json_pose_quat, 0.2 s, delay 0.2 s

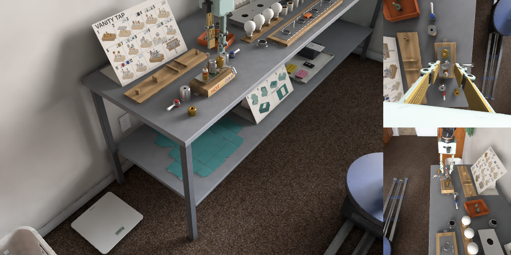R 837 426 995, 0 0 -100, -99 17 0, 50. Base. Camera -37 1519 1842, 50 -52 -69, -75 -66 -5
{"arm": {"position": [0.837, 0.426, 0.995], "rotation": [0.002, -0.645, 0.764, 0.000], "gripper": 0.050}, "base": [0.000, 0.000, 0.000]}

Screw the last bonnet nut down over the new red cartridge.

{"arm": {"position": [0.813, 0.522, 0.996], "rotation": [0.001, -0.689, 0.725, 0.000]}}
